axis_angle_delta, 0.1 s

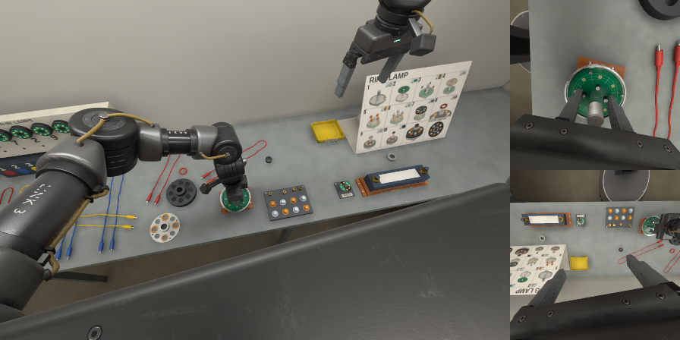R 450 -359 1222, 0 0 -100, -15 99 0, 110. L 423 -29 841, 0 -1 -100, 100 -7 0, 45. Base. Head -15 60. Camera 115 -18 1544, 48 -13 -87, -26 -97 0

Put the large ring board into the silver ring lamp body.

right position: 0.0 0.0 0.0
left position: 0.0 0.0 0.0; rotation: 0.24 0.97 0.03 0.1; gripper: 5.5
base: 0.0 0.0 0.0
